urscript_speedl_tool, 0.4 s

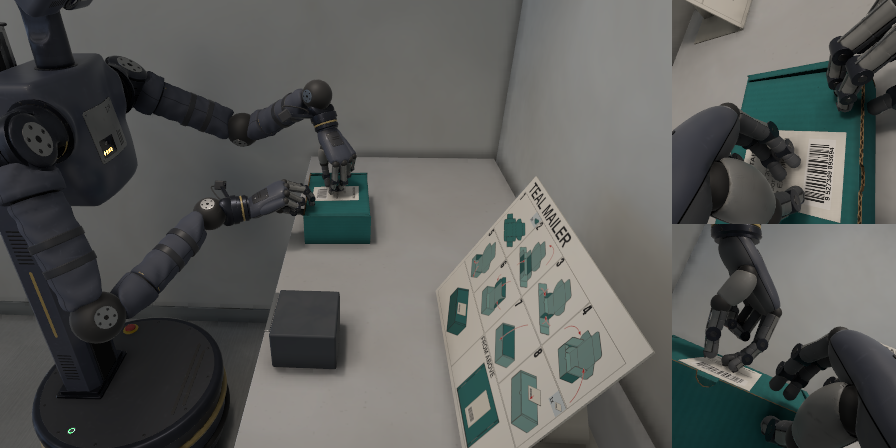R -81 551 1024, 76 56 33, 60 -80 -1, 22, tips 15 28 125, 24 65 125, 6 65 125, -10 40 66, -22 39 60. L -19 536 1103, -8 99 11, -55 -13 82, 13, tips 15 -34 124, 25 -64 126, 6 -60 125, -10 -40 66, -21 -39 60. Base. Camera 1380, -1 51 86, 100 1 0

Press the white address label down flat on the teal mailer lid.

speedl(in_tool([0.000, 0.000, 0.000, 0.00, 0.00, 0.00]), a=5) # right
rq_move(198) # right
set_thumb([0.000, 0.000, 0.000]) # right
set_index([0.000, 0.000, 0.000]) # right
set_middle([0.000, 0.000, 0.000]) # right
set_ring([0.000, 0.000, 0.000]) # right
set_little([0.000, 0.000, 0.000]) # right
speedl(in_tool([0.054, 0.038, 0.007, 0.00, 0.00, 0.00]), a=5) # left
rq_move(223) # left
set_thumb([0.000, 0.000, 0.000]) # left
set_index([-0.002, 0.005, 0.000]) # left
set_middle([0.000, 0.000, 0.000]) # left
set_ring([0.000, 0.000, 0.000]) # left
set_little([0.000, 0.000, 0.000]) # left
set_base([0.000, 0.000, 0.000])
